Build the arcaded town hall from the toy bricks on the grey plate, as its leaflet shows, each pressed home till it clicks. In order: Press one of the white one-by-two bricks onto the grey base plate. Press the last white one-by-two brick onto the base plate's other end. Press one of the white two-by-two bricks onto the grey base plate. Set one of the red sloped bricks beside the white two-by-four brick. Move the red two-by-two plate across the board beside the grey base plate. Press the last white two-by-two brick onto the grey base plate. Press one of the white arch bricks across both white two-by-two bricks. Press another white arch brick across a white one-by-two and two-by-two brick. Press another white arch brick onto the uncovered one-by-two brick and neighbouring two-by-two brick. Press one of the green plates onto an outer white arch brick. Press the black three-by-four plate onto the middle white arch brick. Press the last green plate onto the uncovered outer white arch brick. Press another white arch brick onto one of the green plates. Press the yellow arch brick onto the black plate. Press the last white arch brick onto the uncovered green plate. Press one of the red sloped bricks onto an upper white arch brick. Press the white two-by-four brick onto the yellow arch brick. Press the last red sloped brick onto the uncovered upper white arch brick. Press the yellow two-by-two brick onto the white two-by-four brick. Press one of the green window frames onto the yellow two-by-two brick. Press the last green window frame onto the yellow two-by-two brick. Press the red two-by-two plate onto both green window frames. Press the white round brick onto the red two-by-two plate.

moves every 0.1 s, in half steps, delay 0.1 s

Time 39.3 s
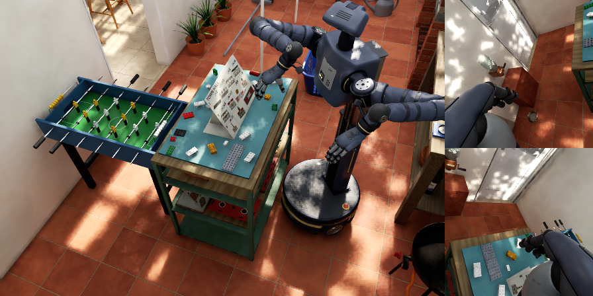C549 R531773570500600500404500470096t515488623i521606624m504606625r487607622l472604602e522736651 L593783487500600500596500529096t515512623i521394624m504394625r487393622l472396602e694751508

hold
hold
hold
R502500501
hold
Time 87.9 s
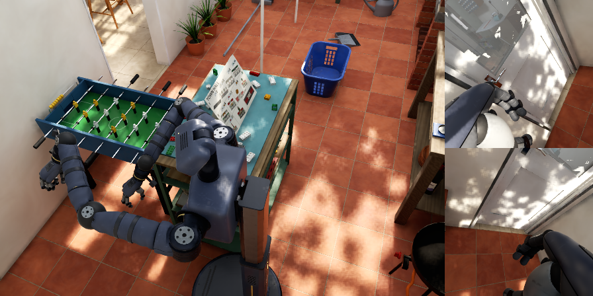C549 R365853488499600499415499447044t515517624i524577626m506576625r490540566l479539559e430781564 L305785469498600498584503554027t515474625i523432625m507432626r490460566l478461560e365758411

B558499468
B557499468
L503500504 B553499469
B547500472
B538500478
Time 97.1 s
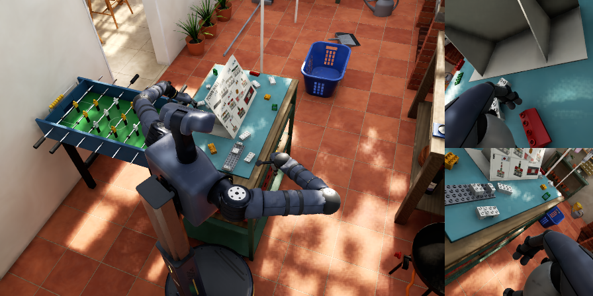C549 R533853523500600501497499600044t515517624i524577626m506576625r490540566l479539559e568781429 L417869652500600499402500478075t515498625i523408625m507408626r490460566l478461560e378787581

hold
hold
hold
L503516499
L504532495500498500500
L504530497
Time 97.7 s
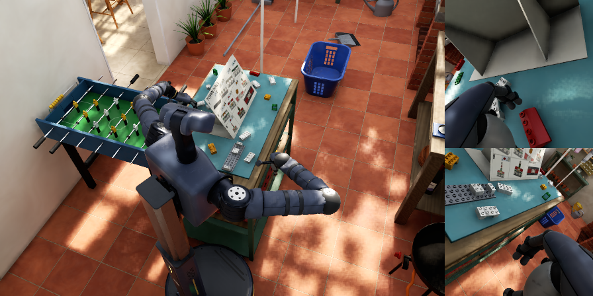C549 R533853523500600501497499600044t515517624i524577626m506576625r490540566l479539559e568781430 L417870652500600500402500478075t515498625i523408625m507408626r490460566l478461560e378788581

L501520498
L500510500
L501504498
hold
hold
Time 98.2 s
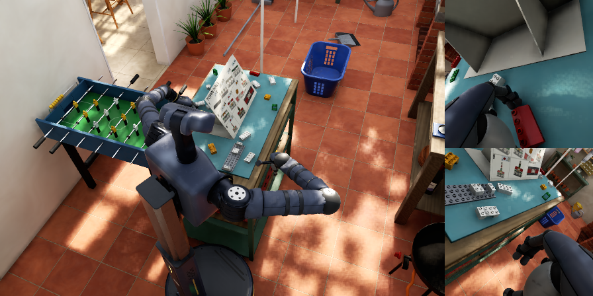C549 R533853523500600501497499600044t515517624i524577626m506576625r490540566l479539559e568781429 L417875652500600500403500478075t515498625i523408625m507408626r490460566l478461560e380791581

Lt500497500i500504500m500504500
Lt500490500i500512500m500512500
Lt500490500i500512500
Lt500490500i500511500m500512500
Lt500497500i500502500m500502499
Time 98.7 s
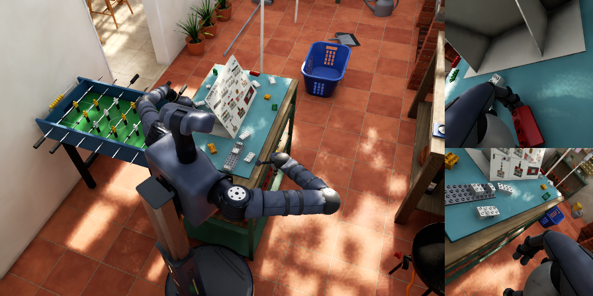C549 R533853523500600501497499600044t515517624i524577626m506576625r490540566l479539559e568781429 L417875652500600500403500477060t515492625i524417625m507417626r490460566l478461560e380791581

Lt501483499i499507500m499507498r500499498l501499498
Lt502469496i499512499m499512497r500500497
Lt503466494i499515498m499515497l501499497
L500496500t503465493i499518497m500517496r500500497
L500482500r500500497l501500498
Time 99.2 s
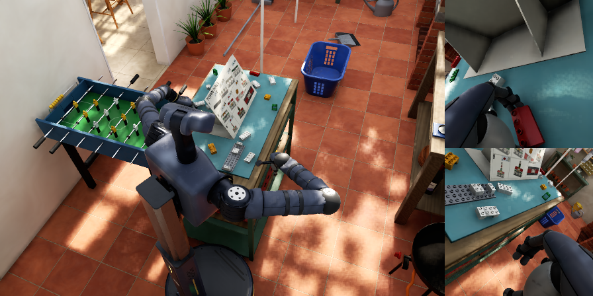C549 R533853523500600501497499600044t515517624i524577626m506576625r490540566l479539559e568781429 L417875652500600500403500477058t515490625i523418626m506418625r490460563l479460557e380791581

L500462500t502466493r500500497l500500498
L498434499r500500497l500500498
L498410499
L500390500r500499497l500499498
L504378497
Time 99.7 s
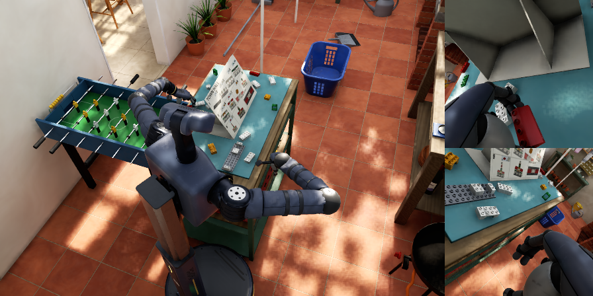C549 R533853523500600501497499600044t515517624i524577626m506576625r490540566l479539559e568781429 L417859652500600500403500477057t515490625i524418625m507418625r490460560l479460554e373783580

L512376494
L525378490r500499498l500499498
L543384485
L559392479
L570398474r500499499
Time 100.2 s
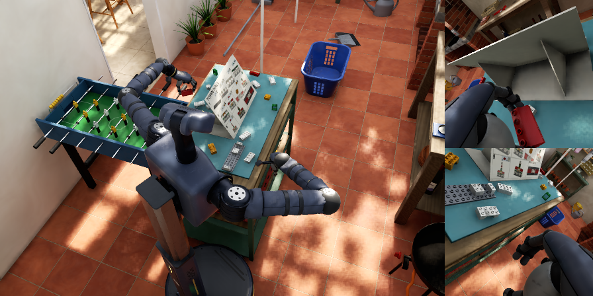C549 R533853523500600501497499600044t515517624i524577626m506576625r490540566l479539559e568781430 L424826649500600500403500478057t515490625i524418625m507418625r490458557l478458552e365772576

L578404471
L586414468
L592424464
L601438460
L609452457e550494526
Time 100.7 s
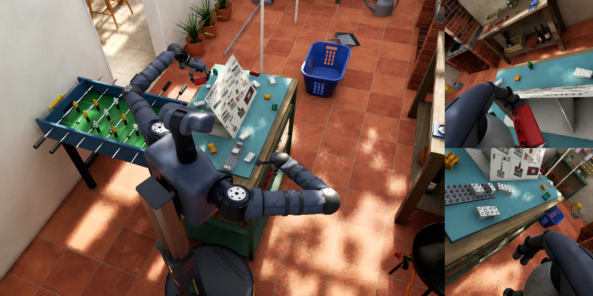C549 R533853523500600501497499600044t515517624i524577626m506576625r490540566l479539559e568781430 L447802640500600500403500477057t515490625i524418625m507418625r490458556l478458551e370771580

L614474457e554494526
L616496456e560498527
L615520455
L611540458
L603560460
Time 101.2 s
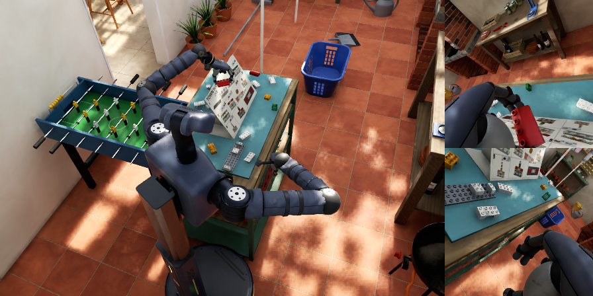C549 R533853523500600501497499600044t515517624i524577626m506576625r490540566l479539559e568781429 L478800628500600500403500478057t515490625i524418625m507418625r490458556l478458551e386770586

L595572463
L587584466
L582592468501502498500
L574598471e556532503
L566602474500500500500
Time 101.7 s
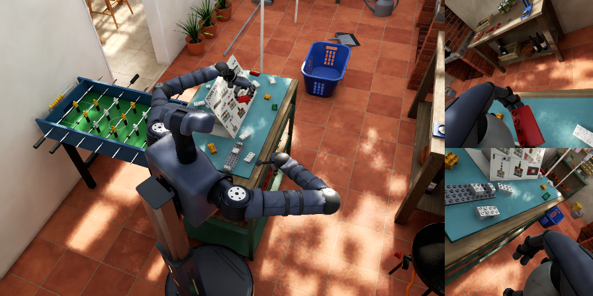C549 R533853523500600501497499600044t515517624i524577626m506576625r490540566l479539559e568781429 L503822618500600500402500479057t515490625i524418625m507418625r490458556l478458551e403778589

L560606477
L552612478
L547614480
L541614484e546546482
L528608489
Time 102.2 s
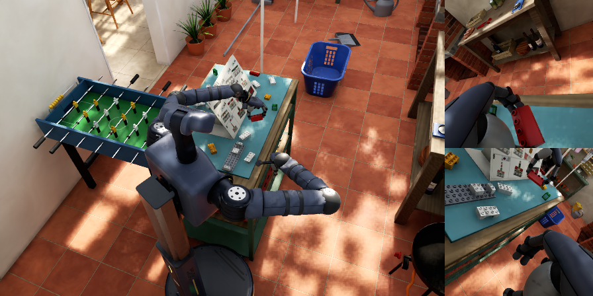C549 R533853523500600501497499600044t515517624i524577626m506576625r490540566l479539559e568781429 L519852612500600499402500478057t515490625i524418625m507418625r490458556l478458551e418791587

L516592494
L505570498
L500548500
L497524501
L500506500
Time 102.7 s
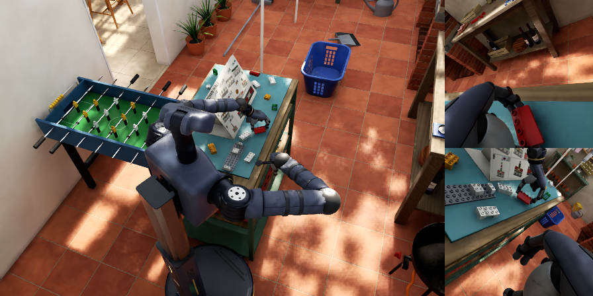C549 R533853523500600501497499600044t515517624i524577626m506576625r490540566l479539559e568781429 L522873611500600499402500478057t515490625i524418625m507418625r490458556l478458551e426801582

hold
hold
L500504500
L500510500
L500512500
L500512500
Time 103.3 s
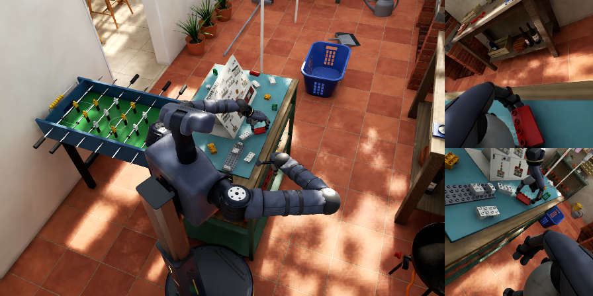C549 R533853523500600501497499600044t515517624i524577626m506576625r490540566l479539559e568781429 L522874611500600499402500478057t515490625i524418625m507418625r490458556l478458551e427802582

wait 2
Lt502474496i499513498m499513497
Lt501491500i500505500m500504500
Lt500501500i500499500m500499500
Lt500502500i500498500m500498500
L498502499t500503500i500497500m500497500
Lt500504500i500496500m500496500
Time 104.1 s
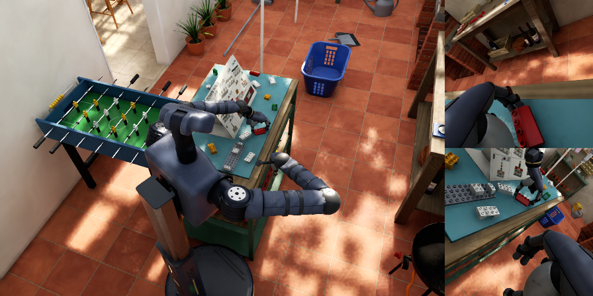C549 R533853523500600501497499600044t515517624i524577626m506576625r490540566l479539559e568781429 L522875611500600500402500478062t515493625i524417625m507416625r490458556l478458551e427802581

Lt500507500i500491500m500491500r500500503l501502502
Lt500505500i500493500m500493500r500501504l500501503
Lt500502500r500502508l501502506
hold
Ll500500503
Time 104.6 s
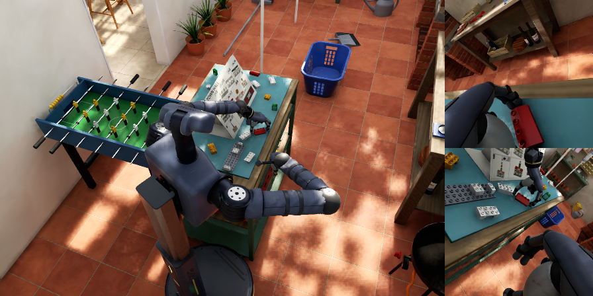C549 R533853523500600501497499600044t515517624i524577626m506576625r490540566l479539559e568781429 L522876611500600500402500478077t515499625i524408625m507408625r490459560l478460555e427803581

Lr500500502l500500502
L500498500r500500502l500500502
hold
L500496500
L500482500
L500468500
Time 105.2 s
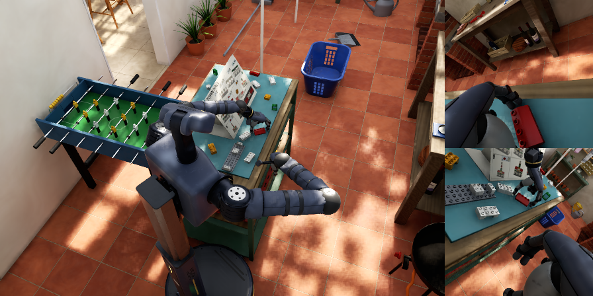C549 R533853523500600501497499600044t515517624i524577626m506576625r490540566l479539559e568781429 L522875611500600500402500478076t515499625i524408625m507408625r490460566l479461559e427802581

L500462500
L500464500
L500476500
hold
hold
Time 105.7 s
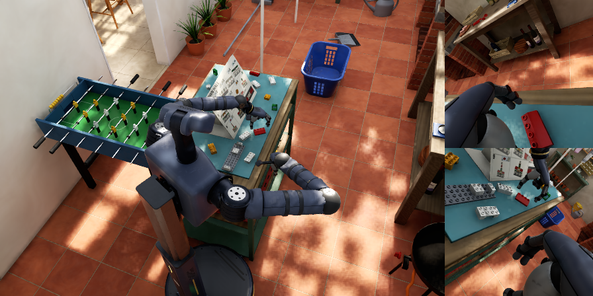C549 R533853523500600501497499600044t515517624i524577626m506576625r490540566l479539559e568781429 L522867611500600500402500478076t515499625i524408625m507408625r490460566l479461559e425799583

hold
Lm500501500
Lt501503500i498496500m499514497
Lt501508500i495491500m498536482
Lt500511499i493488499m499543463
Lt500510498i493491498m501532454
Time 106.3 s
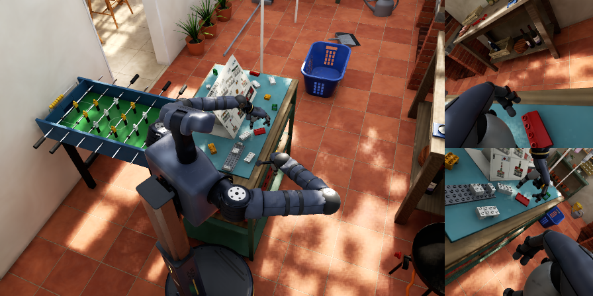C549 R533853523500600501497499600044t515517624i524577626m506576625r490540566l479539559e568781429 L522867611500600500402500478072t515504625i521401626m505434615r490460566l479461559e425799583

hold
Lm501504485
Lm500501496
hold
hold
L500482500t500487502i500507502
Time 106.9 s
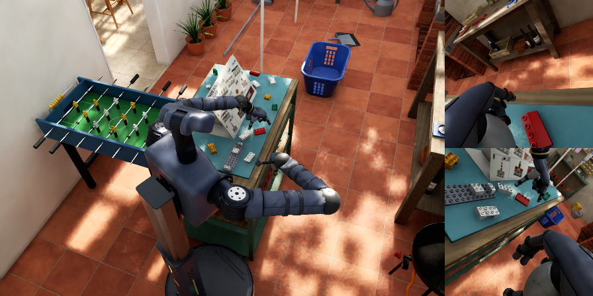C549 R533853523500600501497499600044t515517624i524577626m506576625r490540566l479539559e568781429 L522867611500600500402500478072t515512623i515394624m506456575r490460566l479461559e425799583

L500460500t500484500i500512502e495476511
L500432500t500484497e489462515
L496410500500496500500t500488491i500512495
L477396498500478500500t501488484i500511491
L457390497500456500500t501490486i501513484
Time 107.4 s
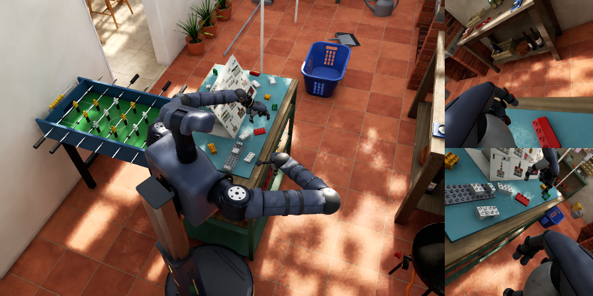C549 R533853523500600501497499600044t515517624i524577626m506576625r490540566l479539559e568781430 L522853611500600500403500477046t515493620i515408625m506456575r490460566l479461559e422792586

L439390498500446500500t500495491i501511486
L426394498499444502500t500496497i500503493
L417402498499442502500i500503497
L410412497499442502500i500499500m500500499e436458500
L402422496499444502500t500495499i501505499m500500497r500500498l500500498
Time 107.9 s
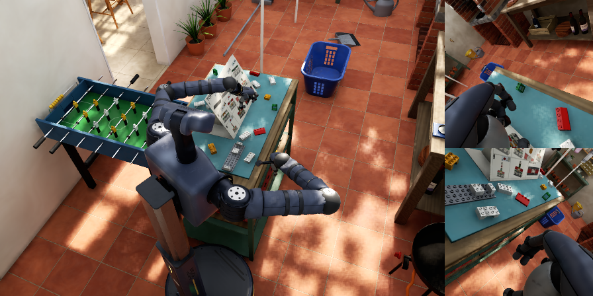C549 R533853523500600501497499600044t515517624i524577626m506576625r490540566l479539559e568781430 L504824610500600500424500435028t516483607i516422609m506456575r490460566l479461559e405780589

L394430494499444502500t500499499i500502499m500500499r499500500l501500500
L385444494499444502500m500500501l500500501
L378460495499444502500t500502500i500499500r500500501
L374478495499442502500
L374494495497442501500
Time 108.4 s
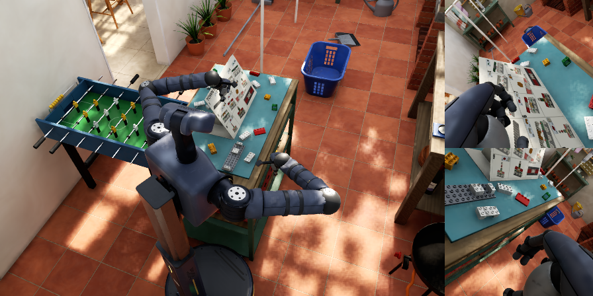C549 R533853523500600501497499600044t515517624i524577626m506576625r490540566l479539559e568781429 L475807609501600501468501405025t516481606i516425607m506456574r490460566l478461560e386772586

L376514496496444503500
L376534494498444504500
L381550494498444504500
L387564495499444502500
L396574495499444502500
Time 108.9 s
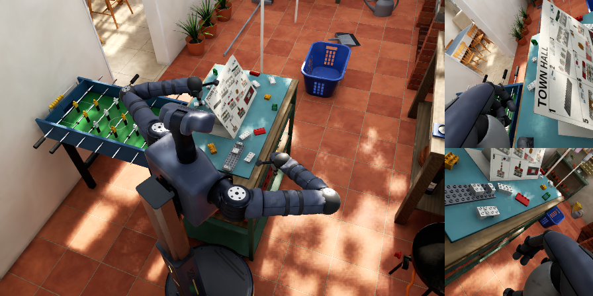C549 R533853523500600501497499600044t515517624i524577626m506576625r490540566l479539559e568781429 L441812608501600500522500402026t516481606i516425608m506456574r490460566l478461560e365770577

L404582496497442501500
L413590496499444502500
L419596497499444502500
L424602497500444500500
L430606498500444500500
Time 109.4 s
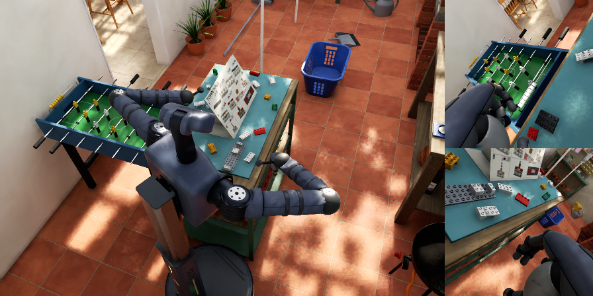C549 R533853523500600501497499600044t515517624i524577626m506576625r490540566l479539559e568781429 L415836607500600500569500428026t516481606i516425608m506456574r490460566l478461560e356769570

L437608497500444500500
L446610497500444500500
L459602498502450501500
L470590499501458503500
L483570499500468500500e530522521
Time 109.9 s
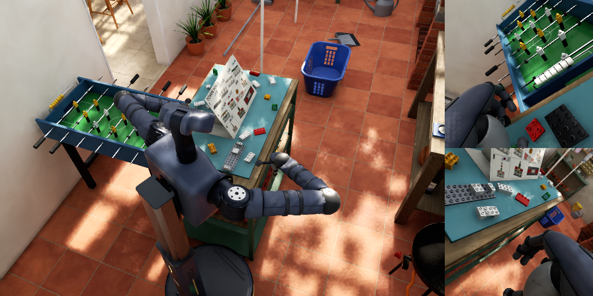C549 R533853523500600501497499600044t515517624i524577626m506576625r490540566l479539559e568781429 L399865606500600500596500471026t516481606i516425608m506456574r490460566l478461560e361774573

L494548499500480500500e523518513
L499520502e511512505
Le504504502
L500500500500500500500
hold
